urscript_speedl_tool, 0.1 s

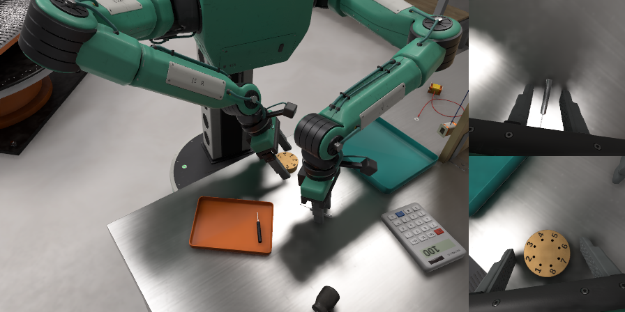R 126 665 649, 55 83 -8, -13 0 -99, 88. L 194 671 498, 18 98 -9, -48 1 -88, 36. Camera 684, 0 71 71, 100 0 0

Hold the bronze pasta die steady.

speedl(in_tool([0.000, 0.000, 0.000, 0.00, 0.00, 0.00]), a=5) # right
rq_move(51) # right
speedl(in_tool([0.000, 0.000, 0.000, 0.00, 0.00, 0.00]), a=5) # left
rq_move(170) # left
